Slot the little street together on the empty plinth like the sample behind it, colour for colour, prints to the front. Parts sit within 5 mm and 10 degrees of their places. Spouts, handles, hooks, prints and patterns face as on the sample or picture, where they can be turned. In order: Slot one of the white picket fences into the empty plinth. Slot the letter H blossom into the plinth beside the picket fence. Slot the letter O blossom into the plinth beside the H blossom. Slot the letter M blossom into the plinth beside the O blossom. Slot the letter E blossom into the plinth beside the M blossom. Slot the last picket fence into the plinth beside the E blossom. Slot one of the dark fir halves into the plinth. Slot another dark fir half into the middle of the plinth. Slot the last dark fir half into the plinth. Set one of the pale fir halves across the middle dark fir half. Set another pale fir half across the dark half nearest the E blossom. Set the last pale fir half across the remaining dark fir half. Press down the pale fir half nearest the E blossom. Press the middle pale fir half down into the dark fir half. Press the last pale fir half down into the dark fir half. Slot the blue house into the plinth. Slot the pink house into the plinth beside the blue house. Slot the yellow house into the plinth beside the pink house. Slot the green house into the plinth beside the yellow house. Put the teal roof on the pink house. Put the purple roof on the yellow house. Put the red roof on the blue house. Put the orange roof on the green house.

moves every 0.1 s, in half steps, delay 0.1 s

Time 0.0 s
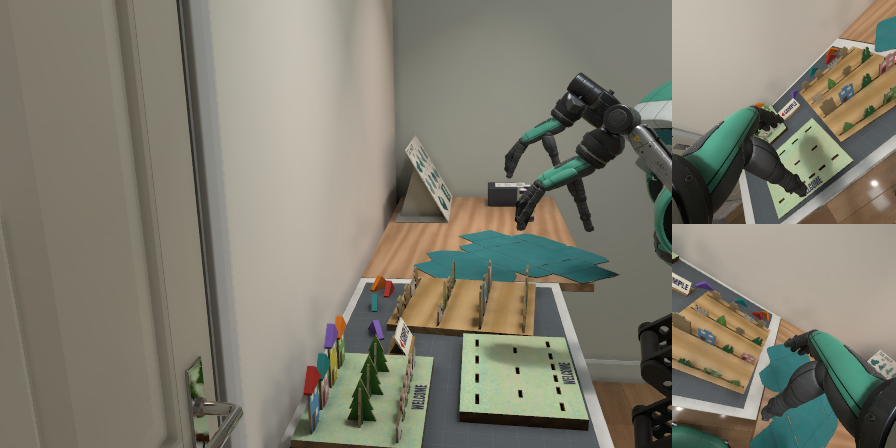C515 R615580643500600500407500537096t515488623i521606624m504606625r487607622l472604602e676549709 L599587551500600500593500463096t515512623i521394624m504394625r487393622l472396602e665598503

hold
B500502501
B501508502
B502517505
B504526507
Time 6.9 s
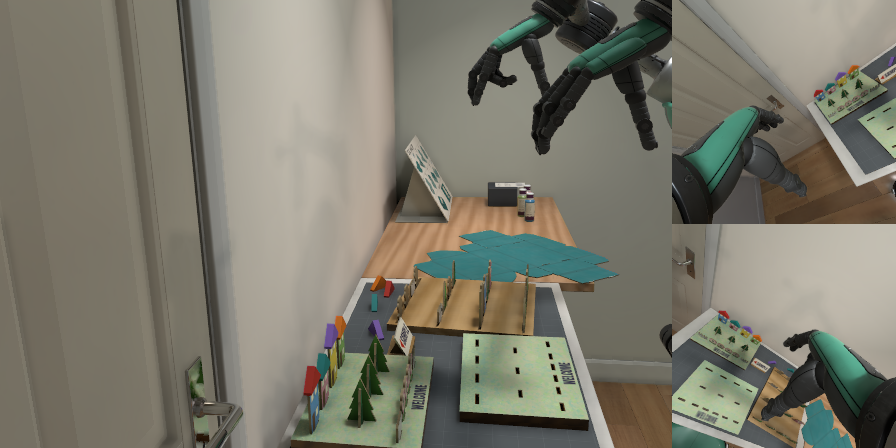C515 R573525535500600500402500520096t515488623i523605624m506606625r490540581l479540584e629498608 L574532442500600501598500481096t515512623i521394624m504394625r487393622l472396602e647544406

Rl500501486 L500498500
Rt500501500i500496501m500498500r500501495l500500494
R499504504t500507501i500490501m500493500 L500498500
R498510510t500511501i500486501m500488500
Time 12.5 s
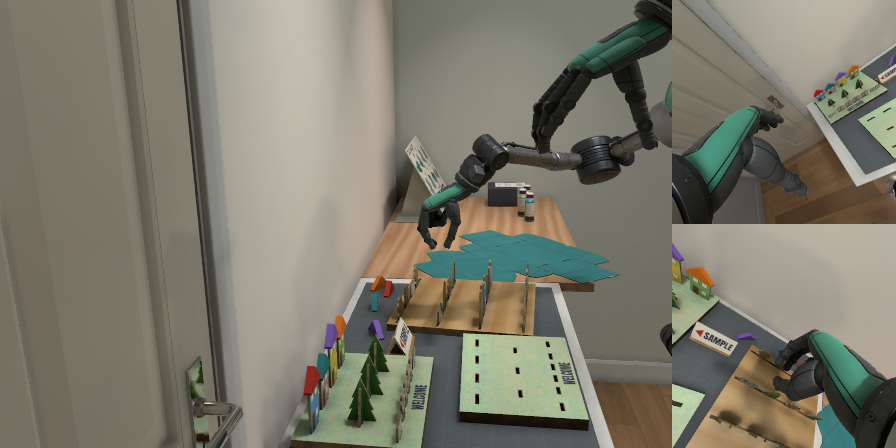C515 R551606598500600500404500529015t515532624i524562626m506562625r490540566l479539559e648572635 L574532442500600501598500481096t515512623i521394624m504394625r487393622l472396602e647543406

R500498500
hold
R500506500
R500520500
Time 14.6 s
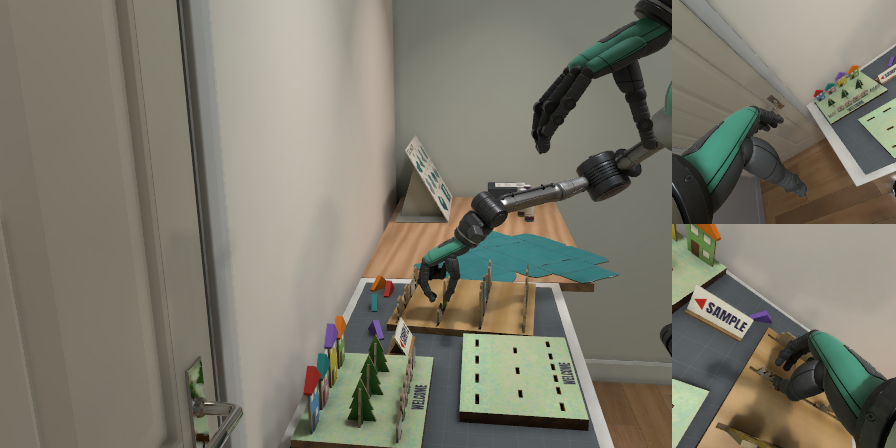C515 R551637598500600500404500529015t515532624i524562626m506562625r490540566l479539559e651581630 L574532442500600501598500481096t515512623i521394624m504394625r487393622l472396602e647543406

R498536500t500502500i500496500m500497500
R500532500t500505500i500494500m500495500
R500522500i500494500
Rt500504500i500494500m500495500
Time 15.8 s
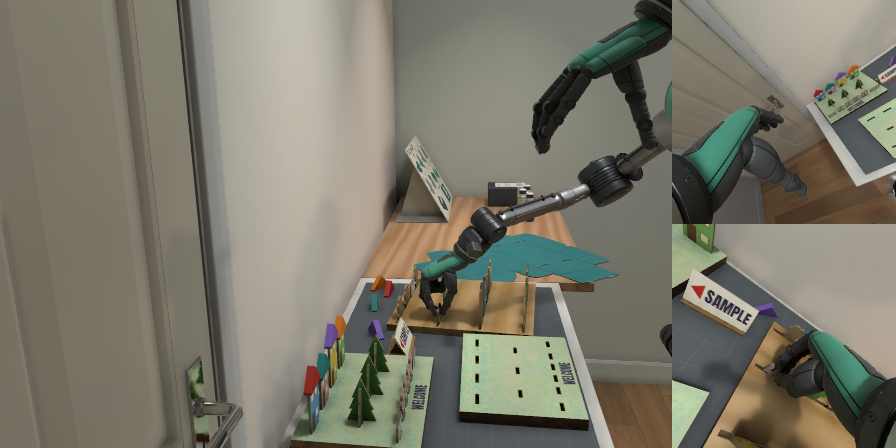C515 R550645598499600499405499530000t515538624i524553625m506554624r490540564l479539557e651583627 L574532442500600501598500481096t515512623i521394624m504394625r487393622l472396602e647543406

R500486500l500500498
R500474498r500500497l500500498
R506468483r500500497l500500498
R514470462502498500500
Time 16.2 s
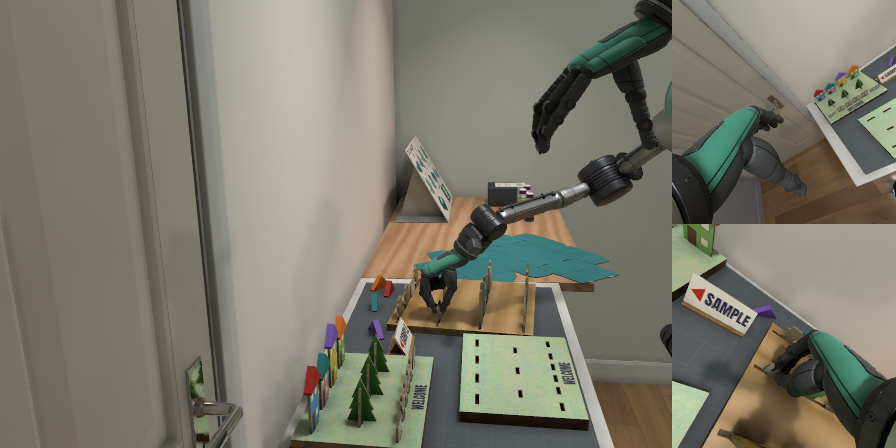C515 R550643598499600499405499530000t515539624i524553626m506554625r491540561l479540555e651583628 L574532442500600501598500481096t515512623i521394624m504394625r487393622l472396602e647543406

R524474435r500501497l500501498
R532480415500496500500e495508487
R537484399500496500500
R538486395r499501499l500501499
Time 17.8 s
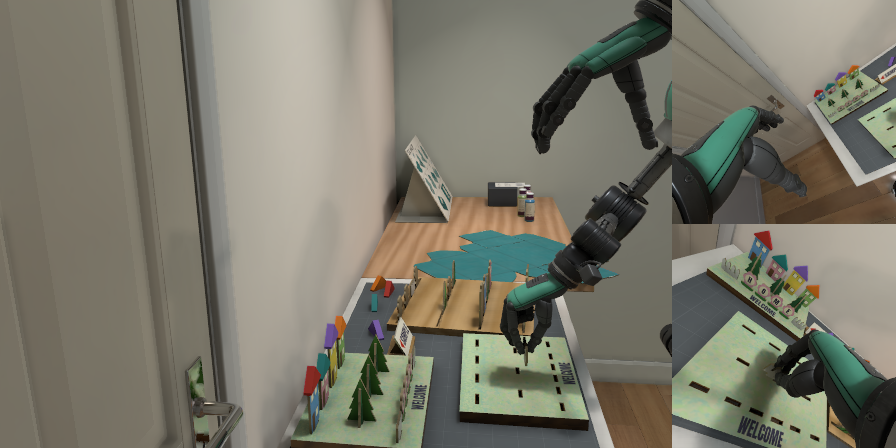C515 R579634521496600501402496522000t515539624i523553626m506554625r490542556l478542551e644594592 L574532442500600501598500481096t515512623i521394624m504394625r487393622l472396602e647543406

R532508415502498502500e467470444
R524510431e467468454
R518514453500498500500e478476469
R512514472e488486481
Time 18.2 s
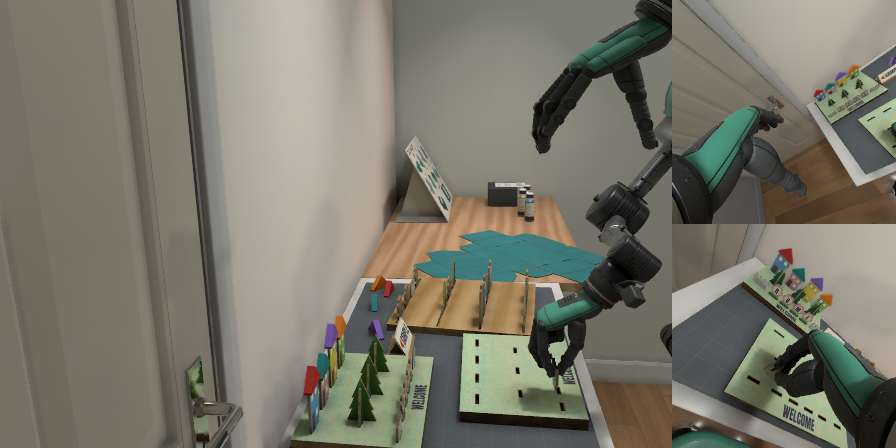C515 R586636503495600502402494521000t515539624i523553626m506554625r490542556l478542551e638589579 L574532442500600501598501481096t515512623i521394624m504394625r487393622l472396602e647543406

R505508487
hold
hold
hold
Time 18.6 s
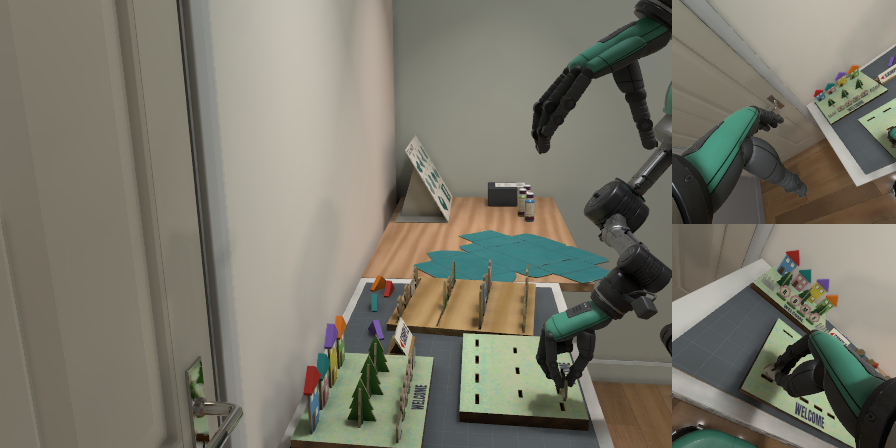C515 R587638499495600501402495520000t515539624i523553626m506554625r490542556l478542551e637588576 L574532442500600501598500481096t515512623i521394624m504394625r487393622l472396602e647543406

R500510502498504502500
R502518502495506503500
R502518502497506505500
R500512502497506504500
R500510500
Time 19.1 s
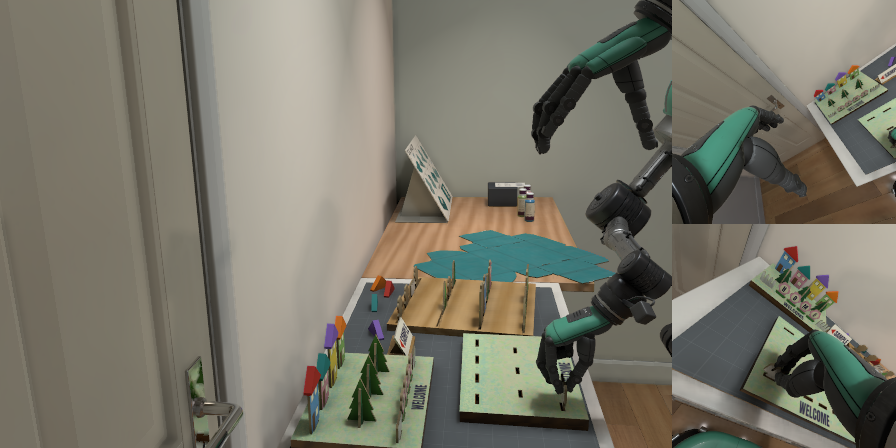C515 R587640499493600500403493523000t515539624i523553626m506554625r490542556l478542551e638589576 L574532442500600501598500481096t515512623i521394624m504394625r487393622l472396602e647543406

R500510500
R500510500
R500510500
hold
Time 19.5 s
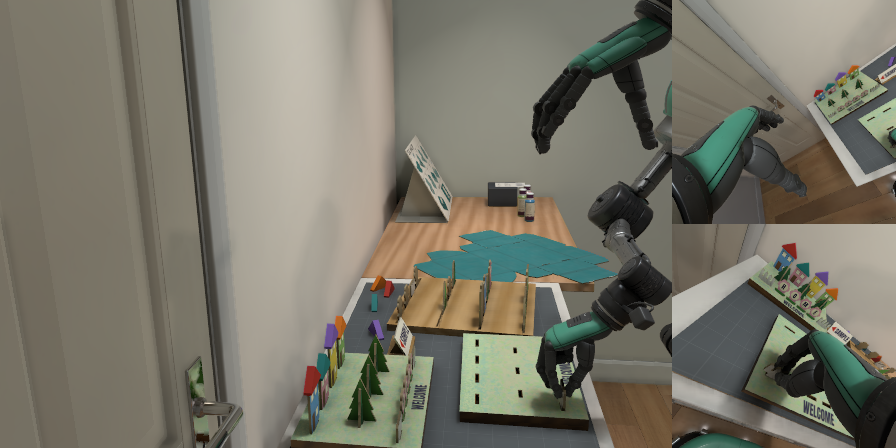C515 R587642499493600499403493525000t515539624i523553626m506554625r490542556l478542551e639589576 L574532442500600501598500481096t515512623i521394624m504394625r487393622l472396602e647543406

R500504500
hold
hold
R500504500t502513495i499493497r500501500
R500508500500500502500t502515495i499492497m499494498
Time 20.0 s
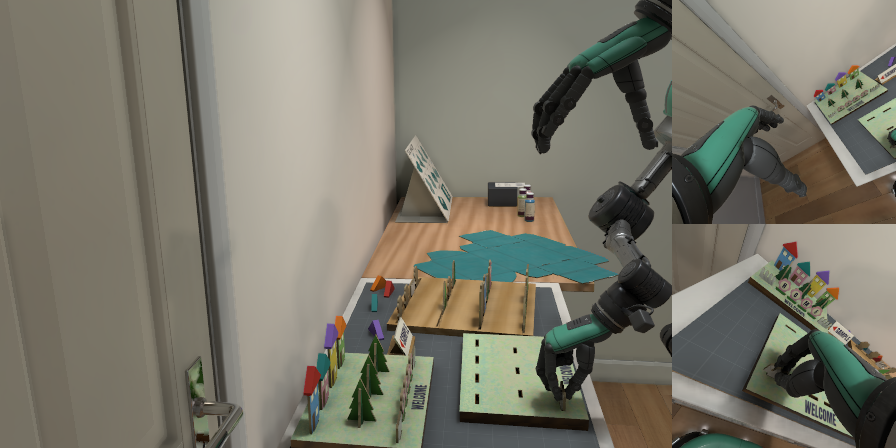C515 R587643499493600499403493525000t515539624i523553626m506554625r490542556l478542551e639590576 L574532442500600501598500481096t515512623i521394624m504394625r487393622l472396602e647543406

R500512500
R500514500m499493497
Rt502515494
hold
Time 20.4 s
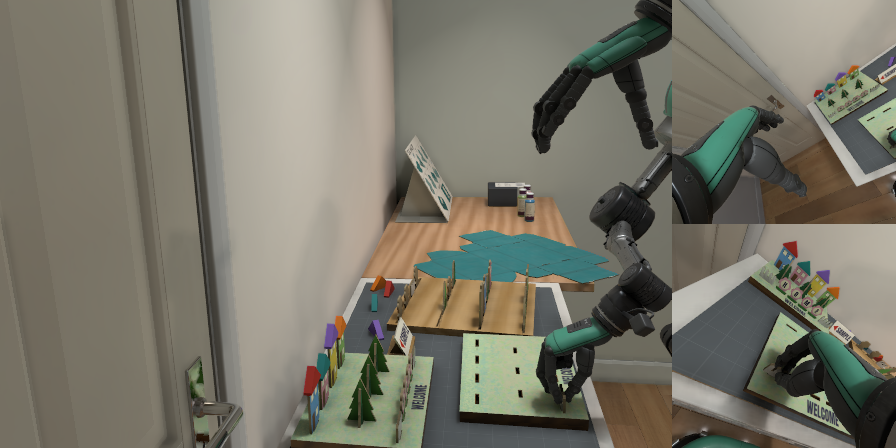C515 R587645499492600499403492525000t515539624i525552625m506554625r490543556l478542551e640590575 L574532442500600501598500481096t515512623i521394624m504394625r487393622l472396602e647543406

hold
R500504500t501508498i499496499m500497499
R500502500t500500501i500500501m500500501
Rt500499500i500501500m500501500
Rt500499500i500503500m500502500
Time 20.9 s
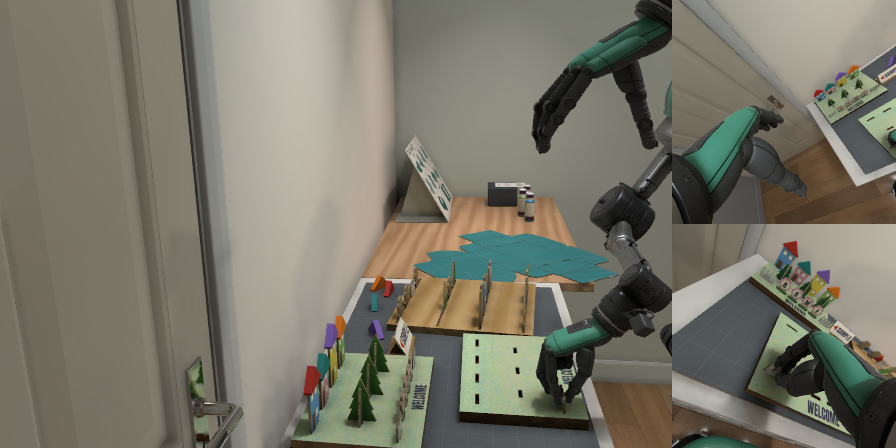C515 R587645499492600499403492525001t514538624i525553627m506555626r490543556l478542551e640590575 L574532442500600501598500481096t515512623i521394624m504394625r487393622l472396602e647543406

Rt500498499i500504500m500502499
Rt500498499i500505499m500503499
Rt501494500i501511499m500506500r500498503l501498502
Ri500509498r500497504l500499503
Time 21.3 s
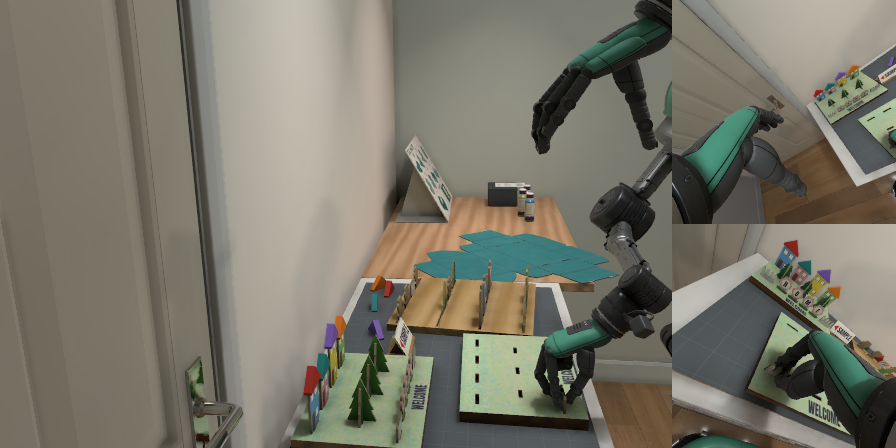C515 R587645499492600499403492525006t514535623i524555627m506557624r490543556l478542551e640590575 L574532442500600501598500481096t515512623i521394624m504394625r487393622l472396602e647543406

Rt501497501i500506500r500498507l501498506
R500492500m501501500l500499503
R500480500i499500500r500499503l501498503
R499470506r500500502l500499503
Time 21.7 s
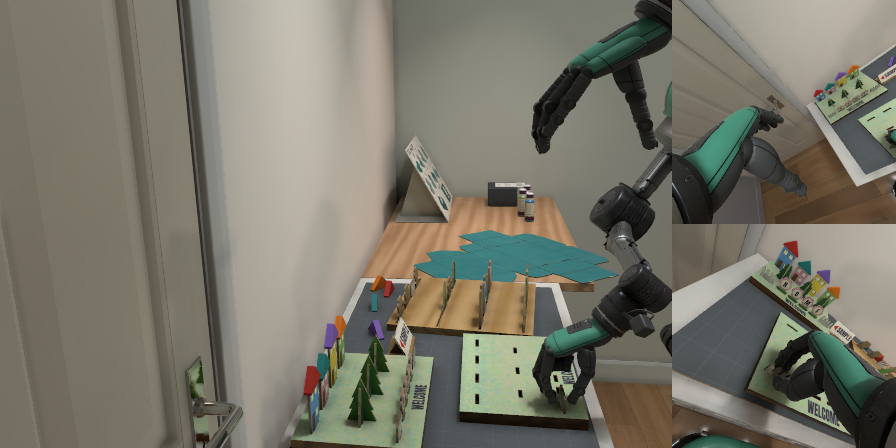C515 R587644499492600499403492525016t515531624i524563626m506562625r490541563l478540556e640590575 L574532442500600501598500481096t515512623i521394624m504394625r487393622l472396602e647543406

R496466518502500498500r500500502
R494466540r500500502e485492536
R489466563504502499500m500501500r500500502l500500501
R485468583505502497500
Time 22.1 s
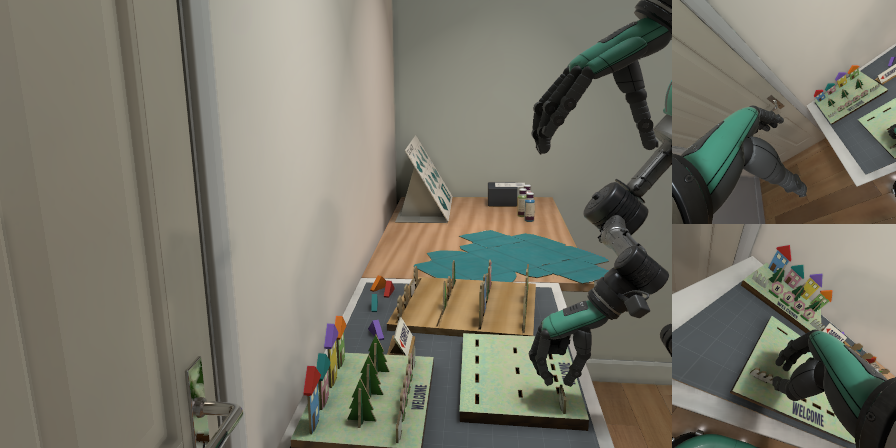C515 R586638504492600500403492525016t515531625i524562625m507562625r490540565l478539559e638589579 L574532442500600501598500481096t515512623i521394624m504394625r487393622l472396602e647543406

R482468596505502497500
R481470602505502497500e497486585
R480470606507502497500
R480472606507500495500
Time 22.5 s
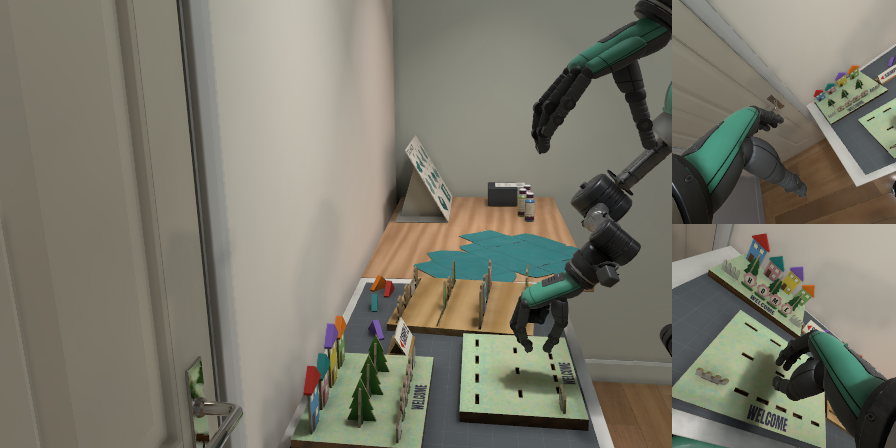C515 R582631524494600503404493526016t515531625i524562625m507562625r490540566l478539559e637588595 L574532442500600501598500481096t515512623i521394624m504394625r487393622l472396602e647543406

R480474606507500495500
R480476606507502495500e513474578
R480478606507502497500e515472577
R480478606507502497500e522470574
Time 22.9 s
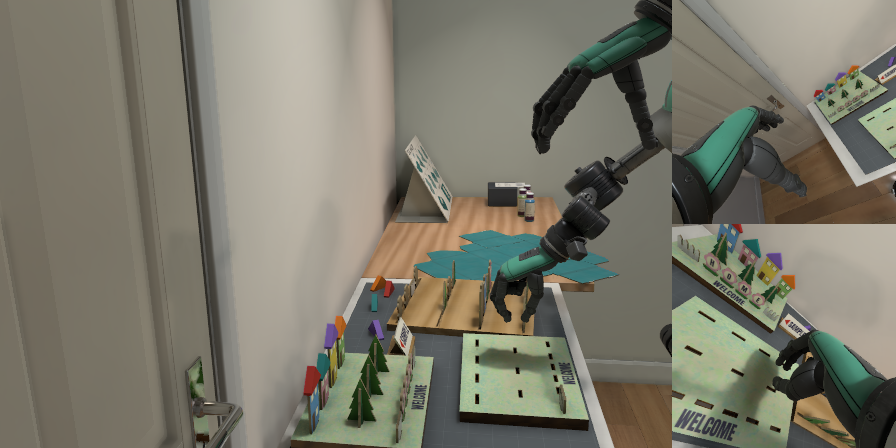C515 R578626545497600508404495526016t515531625i524562625m507562625r490540566l478539559e639583612 L574532442500600501598500481096t515512623i521394624m504394625r487393622l472396602e647543406

R480482606505502497500e526472571
R480482608505502497500e529468567
R482486609507502495500e530468563
R480484608507502497500
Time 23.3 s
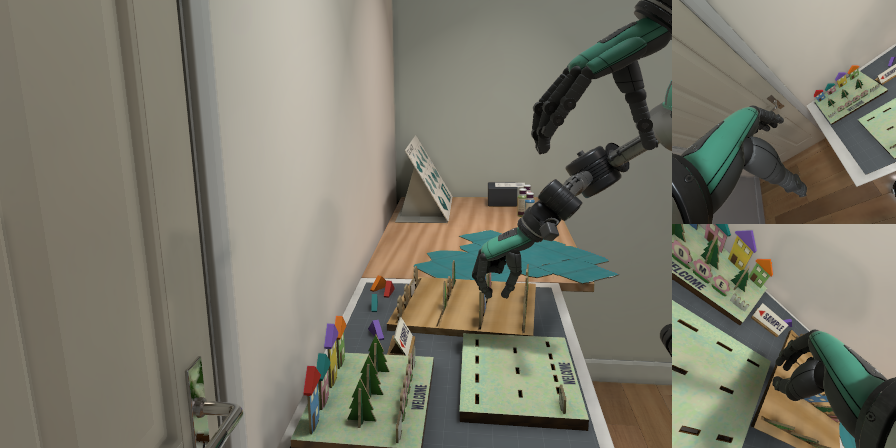C515 R574622568499599512404495527016t515531625i524562625m507562625r490540566l478539559e644577627 L574532442500600501598500481096t515512623i521394624m504394625r487393622l472396602e647544406

R480488608507502497500
R479490610505502497500
R479492610505500497500
R480496608507500497500
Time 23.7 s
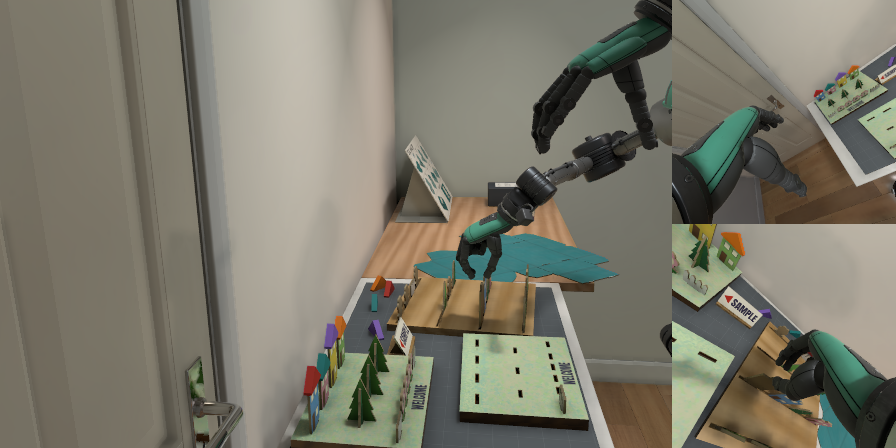C515 R570620590501599516404497528016t515531625i524562625m507562625r490540566l478539559e650571638 L574532442500600501598500481096t515512623i521394624m504394625r487393622l472396602e647543406

R480498608507502497500e528468534
R482504609507502497500
R481510611505502497500
R483520605505502497500
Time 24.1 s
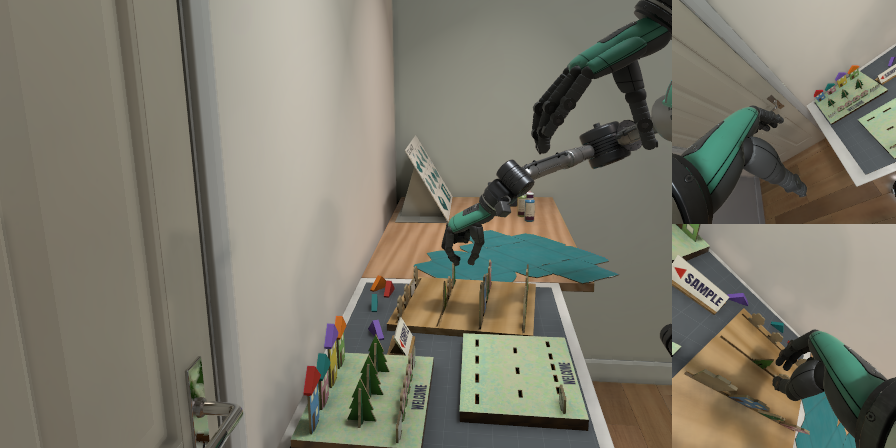C515 R566620612503598520404497528016t515531625i524562625m507562625r490540566l478539559e657565645 L574532442500600501598500481096t515512623i521394624m504394625r487393622l472396602e647543406

R482530596505502497500
R485540581507500497500
R490548557
R495546534504500499500
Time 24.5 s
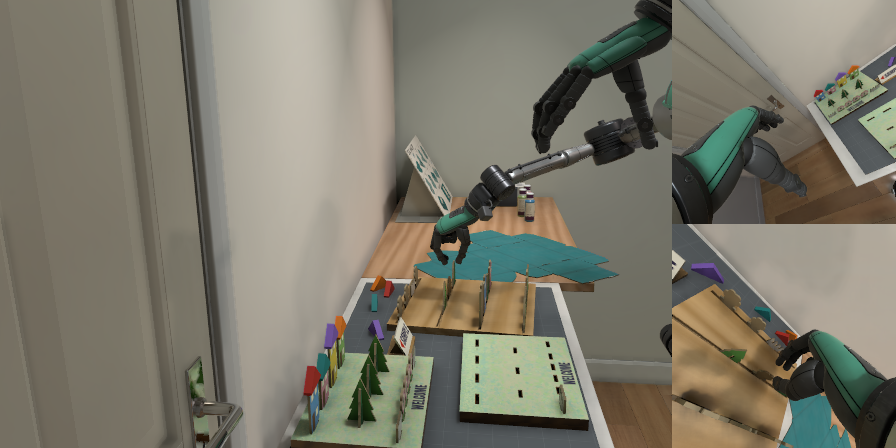C515 R562627631506597523404499529016t515532625i524562625m507562625r490540566l478539559e660564647 L574532442500600501598500481096t515512623i521394624m504394625r487393622l472396602e647543406

R497538516
R499524504
hold
hold
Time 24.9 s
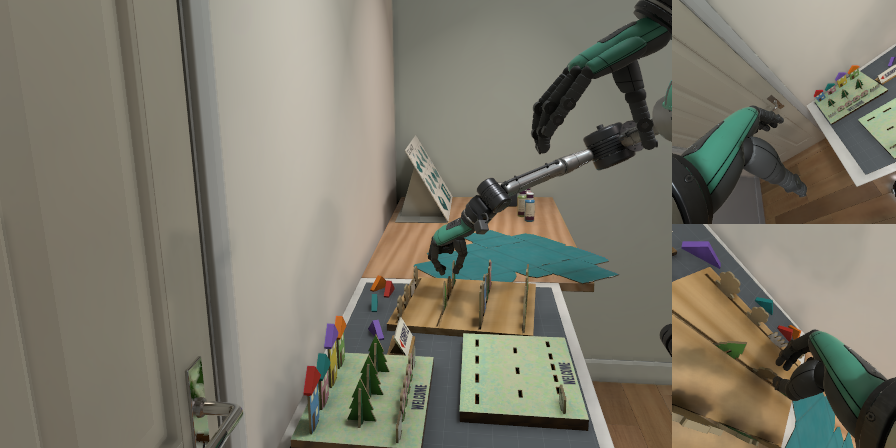C515 R562634634506597525404499529016t515532625i524562625m507562625r490540566l478539559e660566646 L574532442500600501598500481096t515512623i521394624m504394625r487393622l472396602e647543406

hold
R497508504500502500500
R495518505e493502496
R497528504e491504494
R498530502t500503500i500498500m500498500
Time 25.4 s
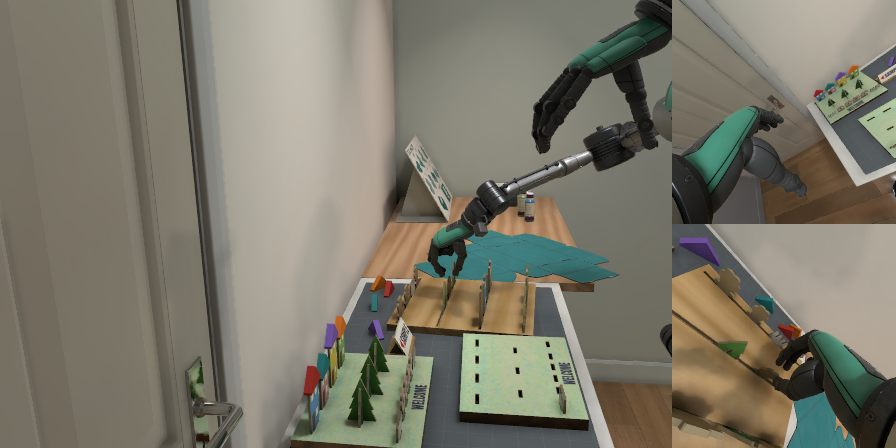C515 R562636634507597525405499530016t515532625i524562625m507562625r490540566l478539559e659566645 L574532442500600501598500481096t515512623i521394624m504394625r487393622l472396602e647543406

R500526500t500505500i500496500m500496500
R500518500t500505500i500496500m500496500
R500508500t500505500i500495500m500495500
Rt500505500i500495500m500495500
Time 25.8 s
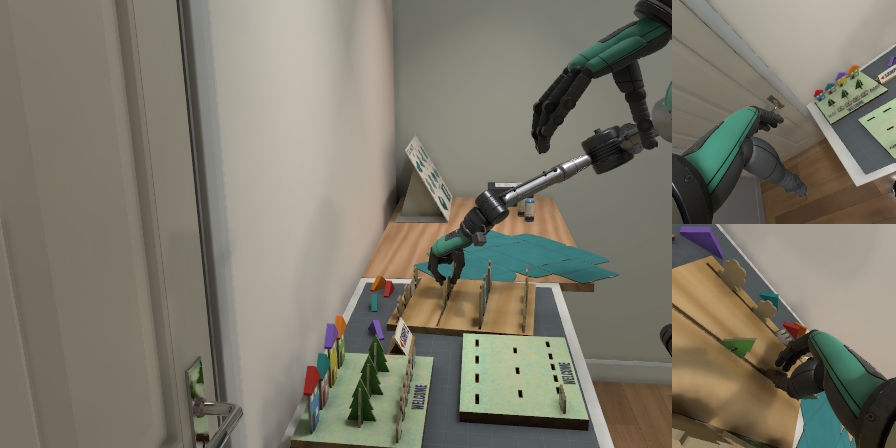C515 R561641635507597525405499530009t515535625i524559625m507559625r490540566l478539559e658568644 L574532442500600501598500481096t515512623i521394624m504394625r487393622l472396602e647543406

Rt500505500i500495500m500495500
Rt500505500i500495500m500495500
Rt500503499i500498500m500499500
Rt500508497i499498498m499498498r500500499
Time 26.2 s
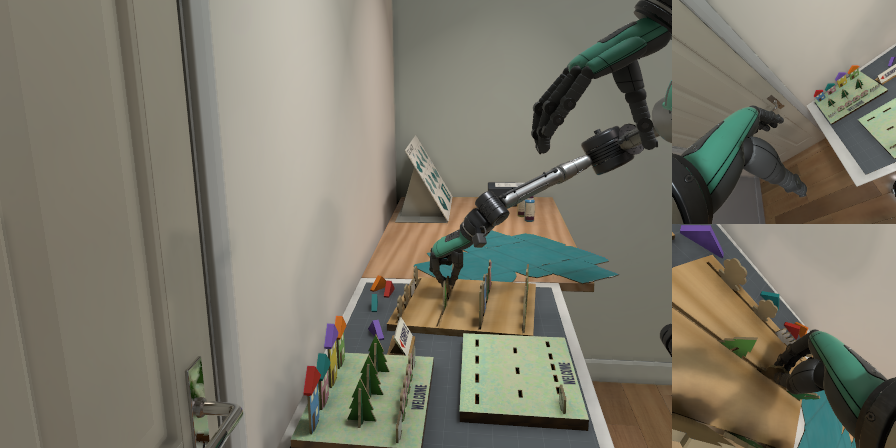C515 R561641634507597525405499530002t515539625i524555626m507555626r490540566l478539559e658568644 L574532442500600501598500481096t515512623i521394624m504394625r487393622l472396602e647543406

Rt501513495i499496498m499496497r500500497l501501498
Rt501515494i498494497m499494496
R500498500t501513495r500500497l501501497
R500488500r500500497
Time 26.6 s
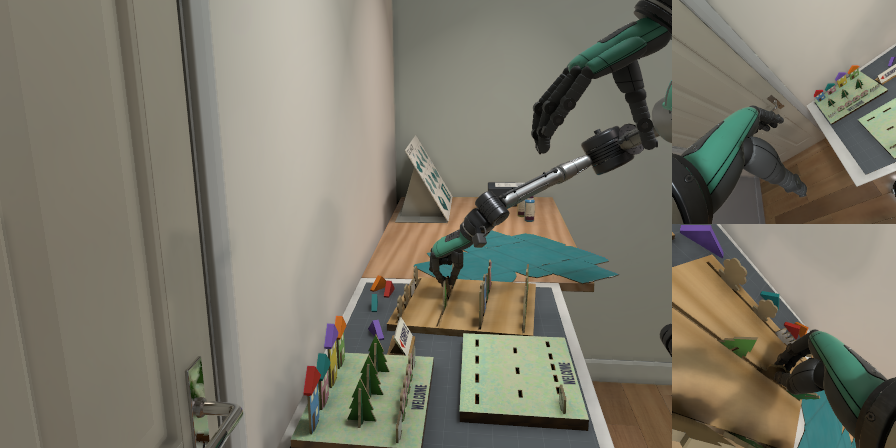C515 R561641635507597525405499530000t515541624i524555625m506555625r490540564l479540558e658568644 L574532442500600501598500481096t515512623i521394624m504394625r487393622l472396602e647543406

R500474500502498500500l500500498
R500456498502486502500m500494498r500500497l500500498
R503442495500472502500
R508428483498456500500r500500497l500501498
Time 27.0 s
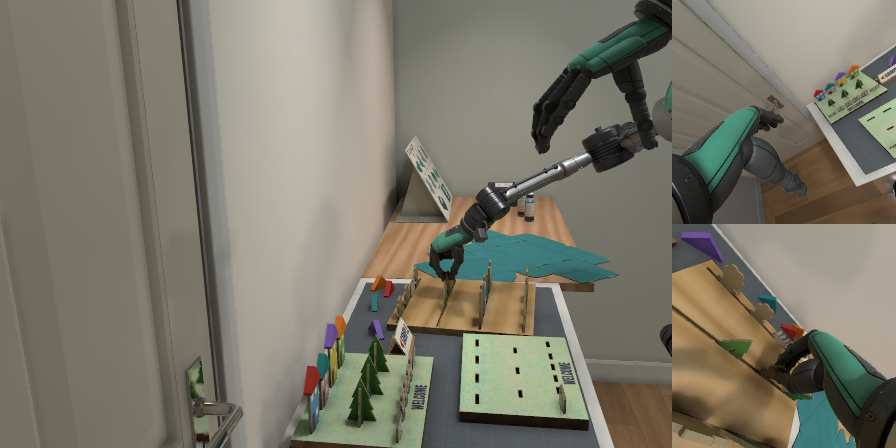C515 R561637634505597526404498526000t515540624i523555625m506555625r490540561l479540555e659566646 L574532442500600501598500481096t515512623i521394624m504394625r487393622l472396602e647543406

R510422469500446500500
R512424449500438500500m499494497r500501498l500501498
R518434434500436500500
R520446422498436500500
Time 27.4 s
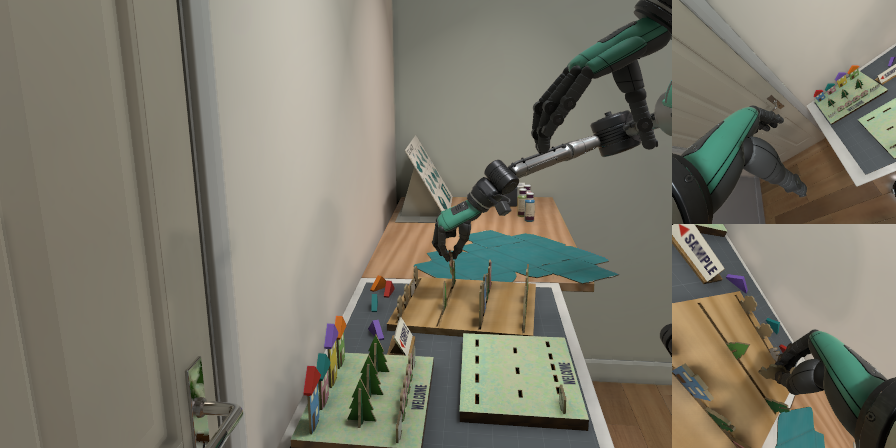C515 R563622628496596526400498491000t515540624i523555625m506555625r490540558l479541553e666558652 L574532442500600501598500481096t515512623i521394624m504394625r487393622l472396602e647543406

R522458415498438500500r499501499l500501498
R522470411498436500500
R523478407498436500500e493484503
R523486407498436500500r500501499
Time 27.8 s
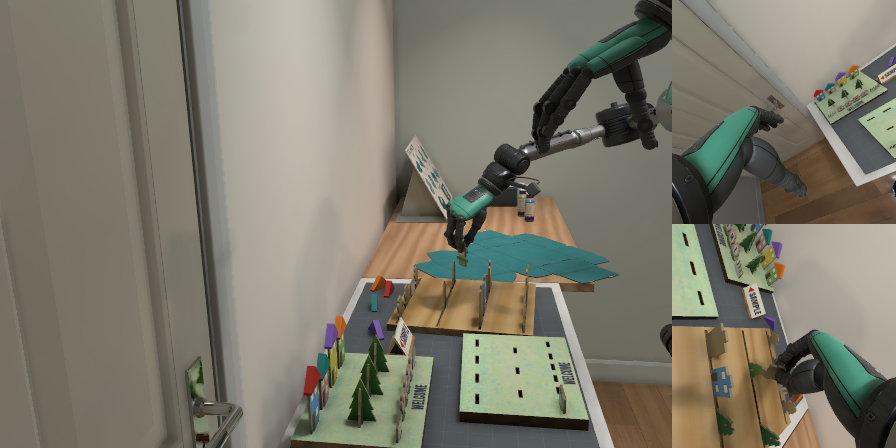C515 R567613612484596522414498449000t515540624i523555625m506555625r490542557l478542551e668554654 L574532442500600501598500481096t515512623i521394624m504394625r487393622l472396602e647543406

R524492405498436500500
R524500403498436500500
R522502404498436500500
R521506406498436500500
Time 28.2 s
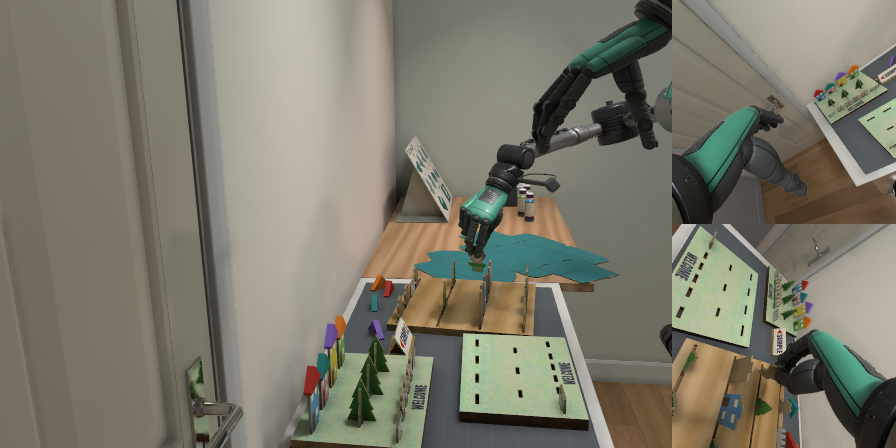C515 R571611592476596513444497417000t515540624i523555625m506555625r490542556l478542550e664553653 L574532442500600501598500481096t515512623i521394624m504394625r487393622l472396602e647543406

R521508408498438500500
R523512407498438500500
R523514407498436500500
R521518408498436500500
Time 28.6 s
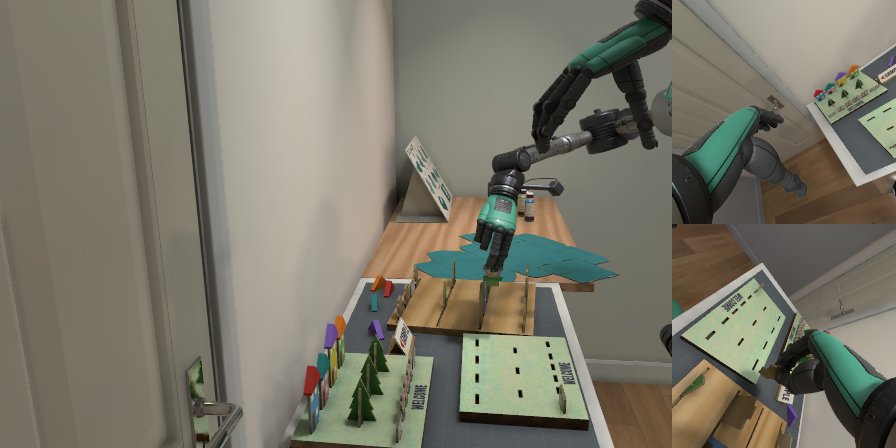C515 R576612573474596501485497401000t515540624i523555625m506555625r490542556l478542550e655558647 L574532442500600501598500481096t515512623i521394624m504394625r487393622l472396602e647543406

R521520408498436500500
R521522408498436500500e437522440
R521522408498438500500
R518524412500438500500
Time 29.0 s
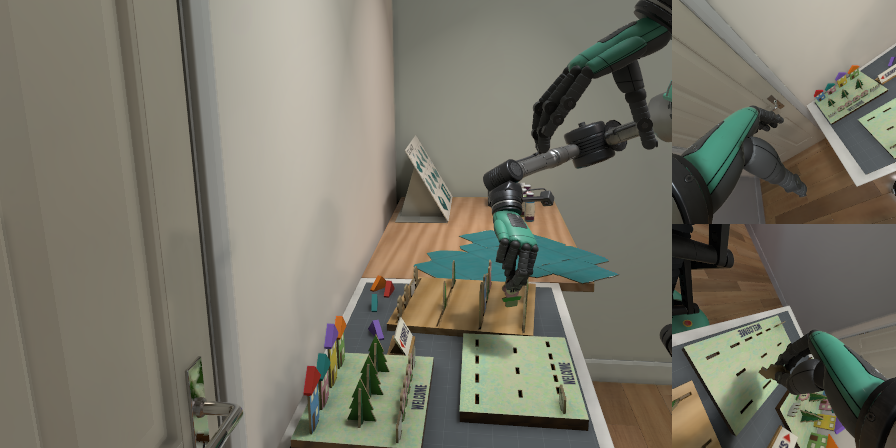C515 R580616556476596490524496403000t515540624i523555625m506555625r490542556l478542550e643564637 L574532442500600501598500481096t515512623i521394624m504394625r487393622l472396602e647543406

R518528412500438500500
R518530412498436500500
R518532412498436500500
R518534412498438500500
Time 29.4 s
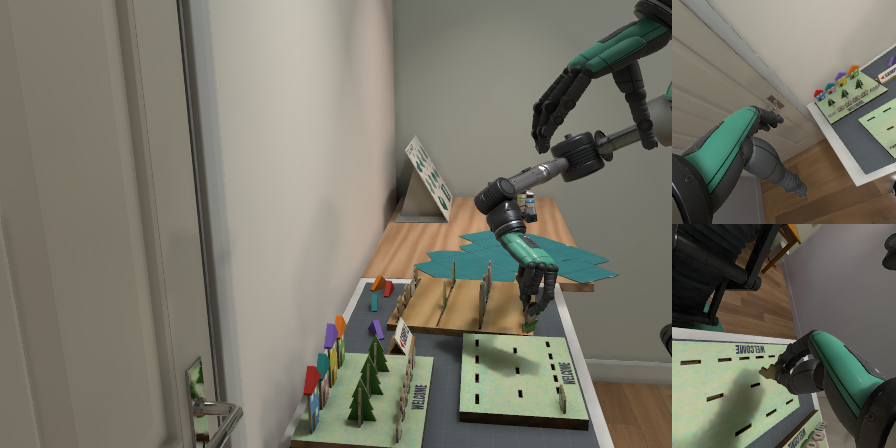C515 R585622535484596479568495427000t515540624i523555625m506555625r490542556l478542550e631568619 L574532442500600501598500481096t515512623i521394624m504394625r487393622l472396602e647543406

R517538416500440500500e459500381
R515538428500446502500e468496385
R510538441500452502500
R508534461500464500500
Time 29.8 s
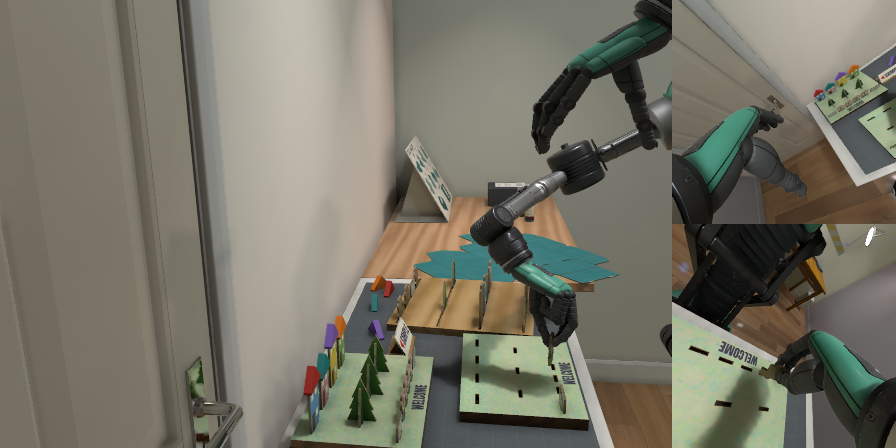C515 R589630518495596473592494461000t515540624i523555625m506555625r490542556l478542550e623569596 L574532442500600501598500481096t515512623i521394624m504394625r487393622l472396602e647543406

R504528478500476500500
R501514494
R500504500500496502500
R500500502
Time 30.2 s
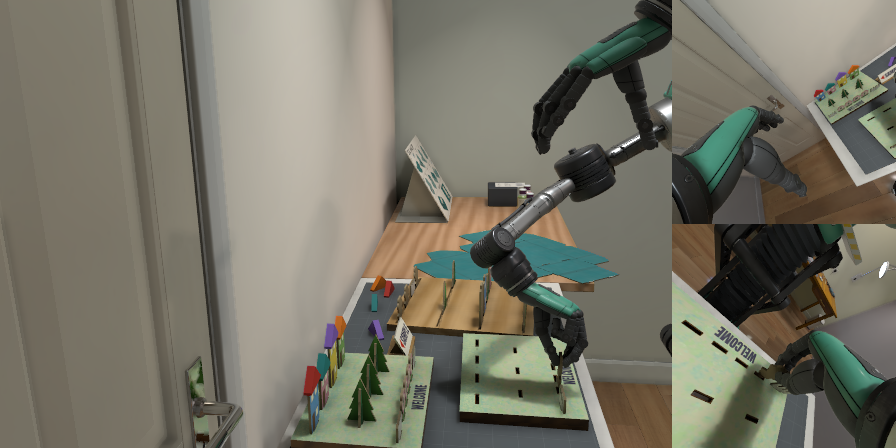C515 R590635512500596473598494479000t515540624i523555625m506555625r490542556l478542550e622569582 L574532442500600501598500481096t515512623i521394624m504394625r487393622l472396602e647543406

hold
hold
R498504500500500498500
R498508500499498496500
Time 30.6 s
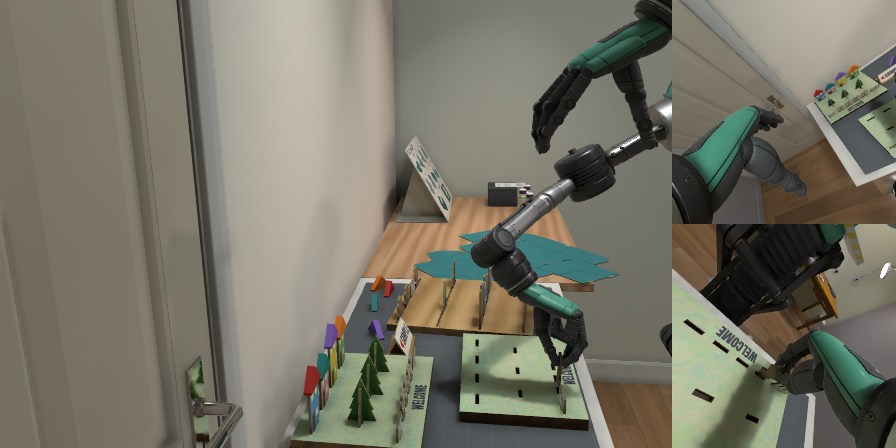C515 R590635512500596473598495480000t515540624i523555625m506555625r490542556l478542550e622569582 L574532442500600501598500481096t515512623i521394624m504394625r487393622l472396602e647543406

R498508498
R498508498500498498500
R498508500
R500510500
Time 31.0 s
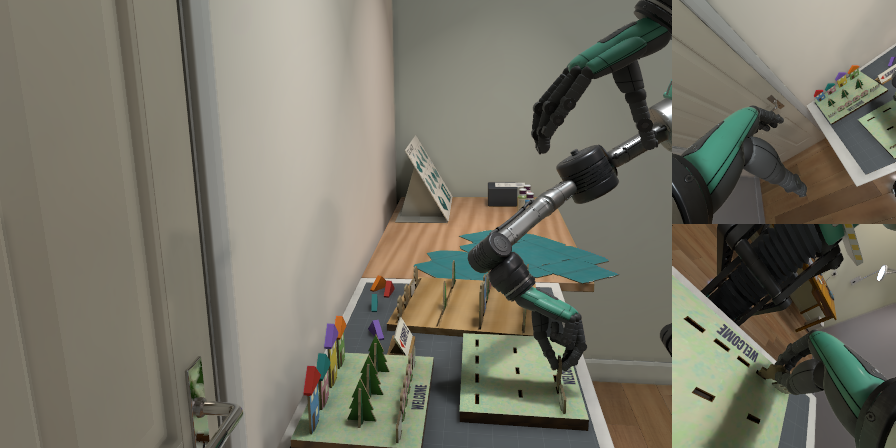C515 R590637512502596472598492481000t515540624i523555625m506555625r490542556l478542550e623569578 L574532442500600501598500481096t515512623i521394624m504394625r487393622l472396602e647543406

R500510502
R502510500
hold
R500506500
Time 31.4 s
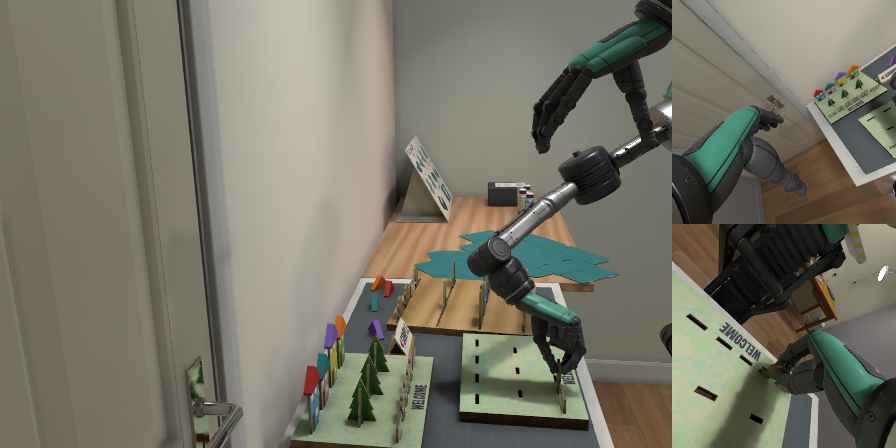C515 R590639512502596472598492481000t515540624i523555625m506555625r490542556l478542550e623569577 L574532442500600501598500481096t515512623i521394624m504394625r487393622l472396602e647543406

hold
hold
R502504500498500502500t501515494i499492497m500492496l500500501
R504506499t503524490i498488495m499488494
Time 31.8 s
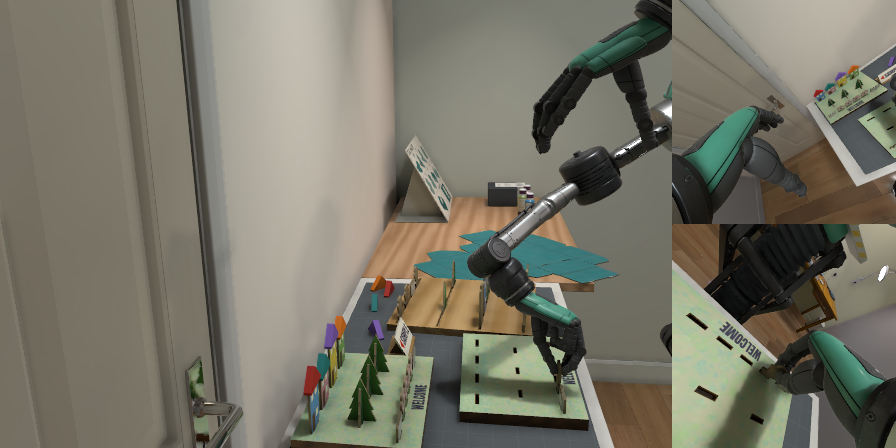C515 R590639512502596472598492482000t515540624i523555625m506555625r490542556l478542550e623569577 L574532442500600501598500481096t515512623i521394624m504394625r487393622l472396602e647543406

R502510498t503528487i497486494m499486493
R502514500500500502500
R500518500m500486492r500501500
R500522502t505527487
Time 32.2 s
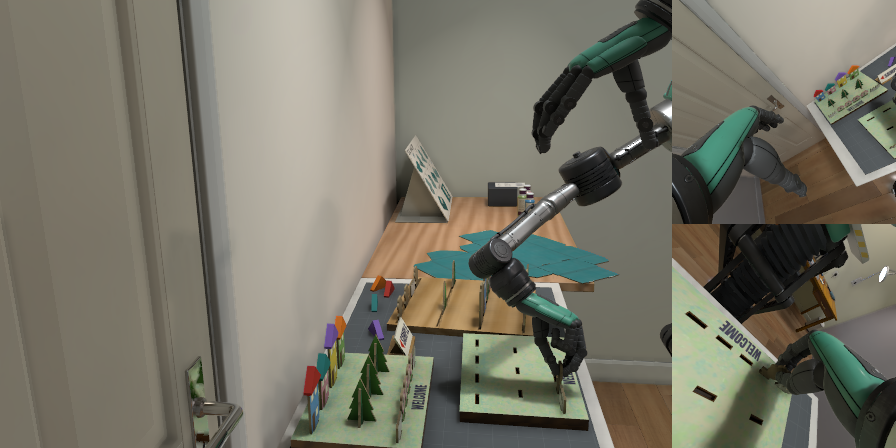C515 R590640512501596471598493482000t514541624i522554625m505554625r490542556l478542551e623570578 L574532442500600501598501481096t515512623i521394624m504394625r487393622l472396602e647543406

R500522500
R500522500
hold
Rt505528486m502488494
